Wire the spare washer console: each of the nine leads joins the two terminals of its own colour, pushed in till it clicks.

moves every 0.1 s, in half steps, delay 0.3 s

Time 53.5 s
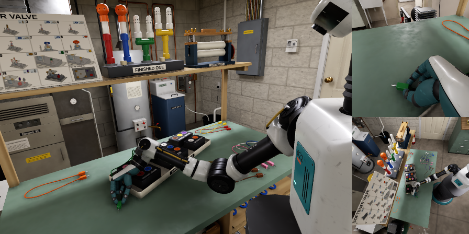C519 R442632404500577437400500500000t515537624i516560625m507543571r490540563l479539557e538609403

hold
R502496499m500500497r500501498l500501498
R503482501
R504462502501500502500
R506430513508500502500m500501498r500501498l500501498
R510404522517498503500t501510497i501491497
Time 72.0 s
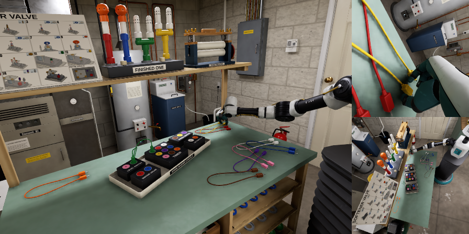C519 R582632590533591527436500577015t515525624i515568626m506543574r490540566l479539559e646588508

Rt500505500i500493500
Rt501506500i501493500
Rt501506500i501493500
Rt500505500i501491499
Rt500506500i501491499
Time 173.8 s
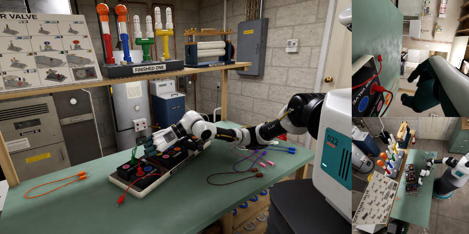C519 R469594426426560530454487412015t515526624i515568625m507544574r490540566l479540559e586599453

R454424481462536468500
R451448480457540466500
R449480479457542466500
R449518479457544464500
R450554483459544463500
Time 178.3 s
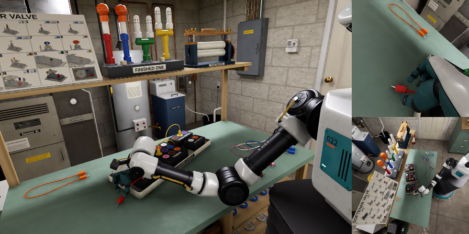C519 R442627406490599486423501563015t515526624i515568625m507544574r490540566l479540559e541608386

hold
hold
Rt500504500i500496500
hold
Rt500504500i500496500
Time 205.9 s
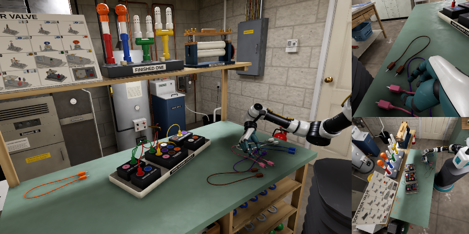C519 R593626464530571436409500458016t515525624i515569625m507543574r490540566l479539559e668604468

R507518474
R506516484
R504514487
hold
R501500496
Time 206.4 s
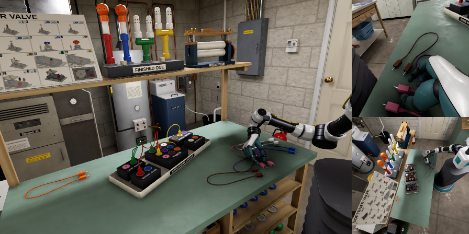C519 R595631457530571436410500457016t515525624i515569625m507543574r490540566l479539559e672607464

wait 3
Rt500504500i500497500
hold
Rt500504500i500497500
Rt500504500i500497500
Ri500497500
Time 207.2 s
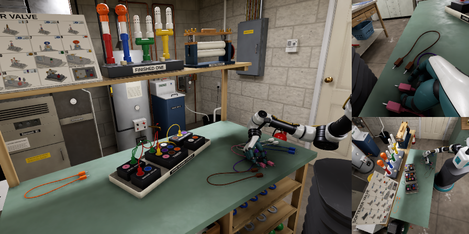C519 R595633456530571436410500457015t515526624i515568625m507543574r490540566l479539559e673608463

Rt500503500i500497500
Rt500504500i500496500
hold
Rt499504500i500496500
Rt499500500i500499500
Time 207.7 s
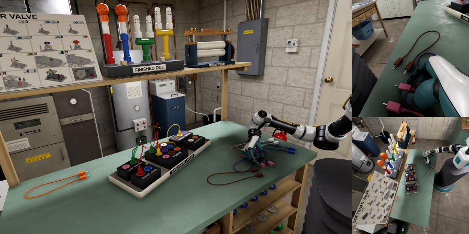C519 R595633456530571436410500457006t515532624i516563625m507543574r490540566l479539559e673608463

Rt500506498i501494498m500500499
R500498497t501512496i502489496m500500497r500500497l500500497
Rt501515495i502486495l501500497
Rt501510497i502491497m500500497r500500497
Rt500506499i501494499m500500497r500500497l501501498
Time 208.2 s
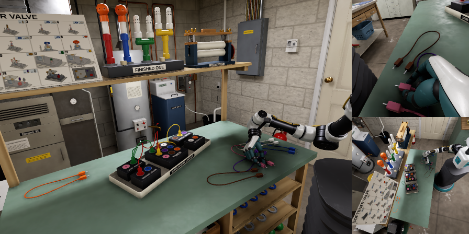C519 R595633456530571436410500457002t515535624i516560625m507543574r490540566l479539559e673608463

Rm500500497l500500498
Rm500500497r500500497l500500498
Rm500500497l500501498
hold
R500494497t500509497i501491497m500501498r500501499l500501499
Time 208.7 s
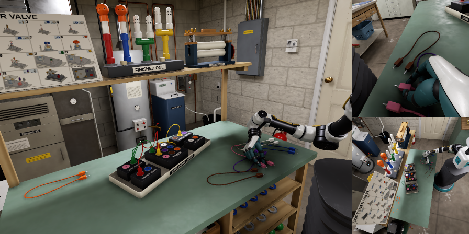C519 R595633456530571436410500457001t515535625i516560626m507544568r490540560l479540554e673608463

R500480497t501514495i502486495m500501498r500501499l500501499
R500462497500498503500t502517494i503483494m500501498r500501498l500501498
R499438501505498507500m500500498
R497420506509498511500m500500498r500501498
R495408512515496516500
R492402515520496523500
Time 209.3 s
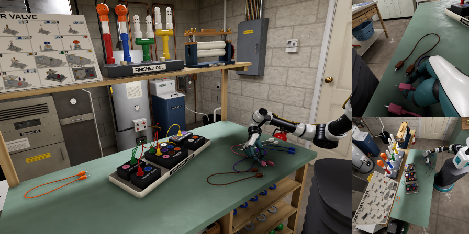C519 R595628456530571436410499457001t515536624i516560625m507545565r490541558l478541552e673607465

R491398516521496527500
R492398517521496527500t502518493i502482493r499501499
R492398517521494527500t503522491i503479491
R491398516523496526500t503525490i504476489
R491400516523496526500t503528488i505473487
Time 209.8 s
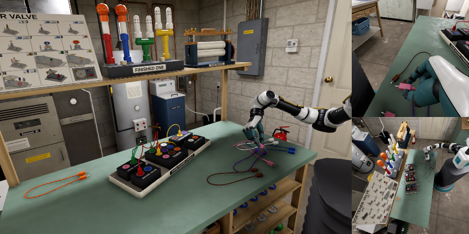C519 R593606460518584449412491453001t515536624i516559625m507545563r490542557l478542551e678592476

R491400516523496526500t504531486i505470485
R492400515523496526500t505533483i506467482
R491400516523498526500
R491402516523498526500
R491402516524498527500
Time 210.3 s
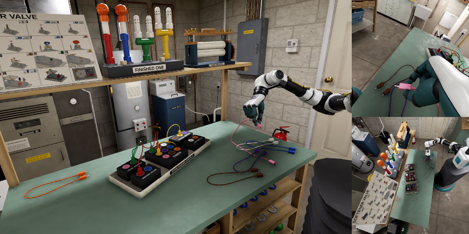C519 R591582465500594467417481447000t515537624i516559625m507545563r490543556l478542551e682572484

R491402516524498527500
R491402516523498526500
R491402516523500526500
R491402516524500524500
R491404516524500524500
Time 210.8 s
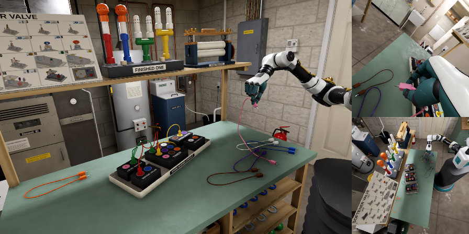C519 R588559471479597486423475441000t515537624i516559625m507545563r490543556l478542551e682562487

R490404518524500524500
R490404518524500524500
R491404516524500524500
R489404515524502524500
R491404516524502524500
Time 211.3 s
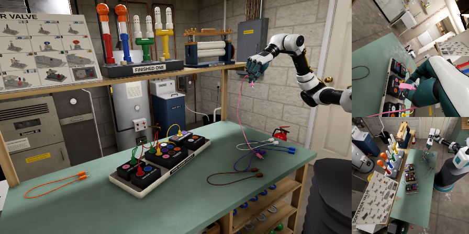C519 R585535476459591505429471436000t515537624i516559625m507545563r490543556l478542551e669561489

R492404515524502524500
R492406515522502523500
R493420510520502520500
R495438509515502516500
R499464504510502509500
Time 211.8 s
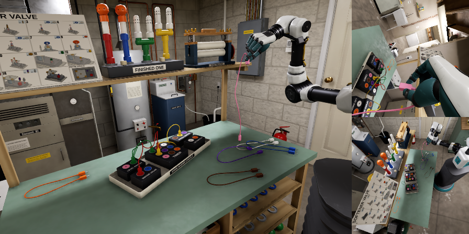C519 R582510482440576524435471430000t515537624i516559625m507545563r490543556l478542551e646554489

R500482500504502504500t503526489i505473488m500501499l500500499
Rt501518493i503481492r500501499l500501499
Rt501515495i503484494
Ri503483494
hold
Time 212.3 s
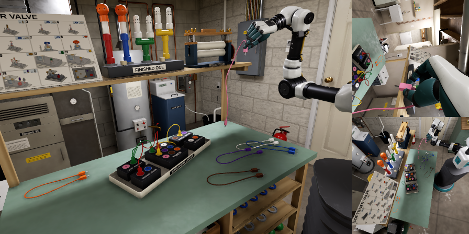C519 R581502484435570530436471429000t515537624i516559625m507545563r490543556l478542551e640551488

hold
R501498493
hold
hold
hold
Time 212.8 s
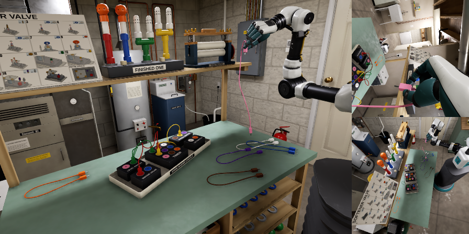C519 R581502484435570530436471429002t514536624i516559625m507546562r490544555l478543550e640551488

hold
hold
hold
R495512488500496497500
R487530478501492493500
